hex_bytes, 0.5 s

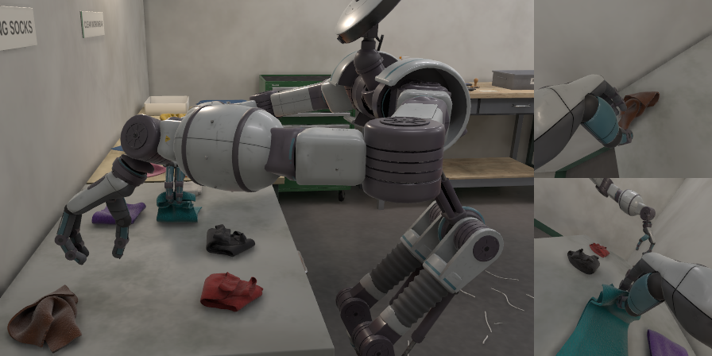R -268 511 1418, 3 91 -41, 6 -42 -91, 1, tips 23 49 152, 30 71 154, 6 69 153. L -324 432 893, 1 100 0, 99 -1 13, 45, tips 21 -25 153, 30 -90 155, 5 -90 154. Base. Camera 1394, 0 30 95, 100 -1 0

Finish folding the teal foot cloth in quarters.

7F46538175E37F081BFFF8008008008008008008008008008008008008008008009F0800800800800800800800800800800800800
